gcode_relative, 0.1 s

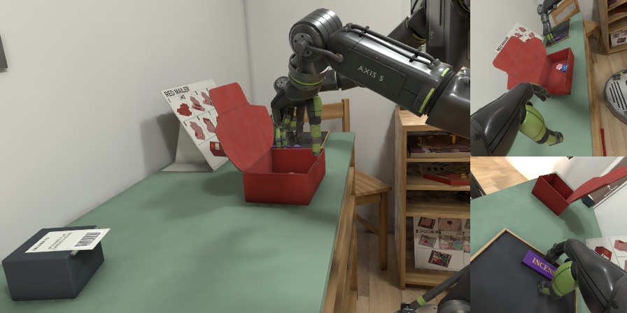R 522 -324 802, 0 0 -100, 8 100 0, 42, tips 15 17 124, 23 75 125, 6 75 125, -10 40 66, -22 39 60. L 378 296 953, -1 0 -100, -50 87 0, 77, tips 14 -1 124, 24 -93 126, 7 -93 125, -10 -41 66, -21 -39 60. Base. Camera 293 1042 1132, 28 -93 -25, -96 -27 -10

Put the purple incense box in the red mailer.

T1 G91 G1 X0.2 Y0.5 Z-0.5 A0.0 B0.0 C0.0 S33.9
T1 M100 (index) 0.0 -1.0 0.0
T1 M100 (middle) 0.0 -1.2 -0.1
T2 G91 G1 X0.0 Y0.0 Z0.0 A0.0 B0.0 C0.0 S77.0
